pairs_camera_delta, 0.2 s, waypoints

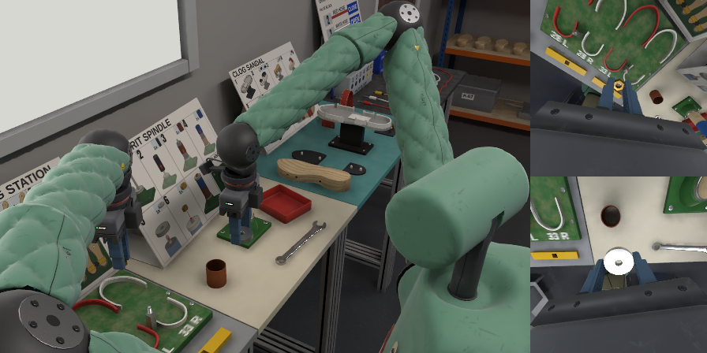R -52 118 1134, 0 86 51, 33 -48 81, 48. L -259 147 948, -1 87 50, 9 -50 86, 16. Camera 1681, 1 -86 -50

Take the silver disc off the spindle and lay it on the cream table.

R: position x=-1 y=+50 z=+17 rotation rx=-0.5 ry=-0.1 rz=+0.1 grip=-10 | L: position x=+0 y=+0 z=+0 grip=-7
